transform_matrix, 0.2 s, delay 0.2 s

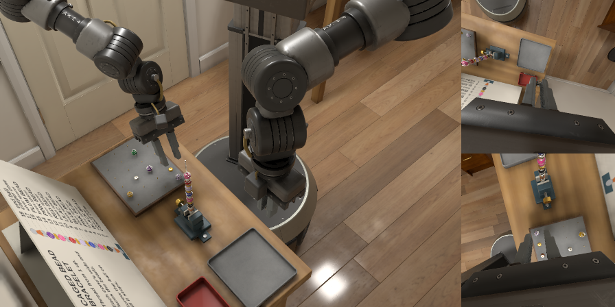R 464 -13 99, 19 36 -91, 88 -47 0, 25. L 610 281 278, 0 -1 -100, 40 92 -1, 11. Base. Camera 1091 429 1045, -57 -26 -78, -41 91 0
right matrix: 0.428 0.884 0.190 0.464 0.808 -0.468 0.357 -0.013 0.404 0.001 -0.915 0.099; gripper: 0.025
left matrix: -0.916 0.401 0.000 0.610 0.401 0.916 -0.006 0.281 -0.002 -0.006 -1.000 0.278; gripper: 0.011
base: 0.000 0.000 0.000

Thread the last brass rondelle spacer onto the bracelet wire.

right matrix: 0.429 0.884 0.188 0.444 0.808 -0.468 0.357 -0.030 0.403 -0.001 -0.915 0.051
left matrix: -0.916 0.401 0.000 0.609 0.401 0.916 -0.005 0.281 -0.002 -0.005 -1.000 0.277; gripper: 0.000
